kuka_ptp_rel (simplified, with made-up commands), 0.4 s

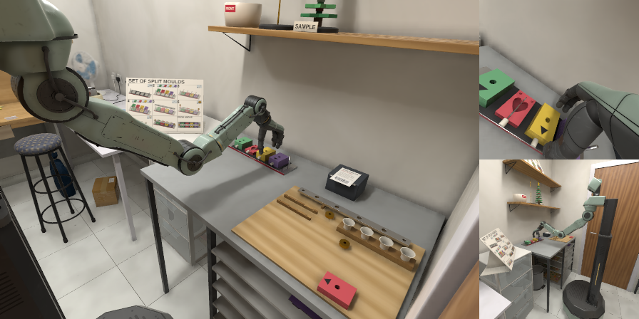R joints 2 44 72 -1 -78 1, 841 -10 72, 2 -1 -100, 100 -6 2, 80, tips 20 7 149, 31 106 150, 9 106 150, -14 52 68. Torso joints 594. Base. Camera -36 -655 594, 64 60 -48, 70 -71 3

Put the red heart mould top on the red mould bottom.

PTP_REL {A1 5.28, A2 -6.39, A3 14.92, A4 -3.49, A5 -8.79, A6 4.73}
SET_index({index_x 0.1, index_y -1.1, index_z 0.1})
SET_middle({middle_x 0.0, middle_y -0.9, middle_z 0.0})
SET_ring({ring_x 1.1, ring_y -2.8, ring_z 9.4})
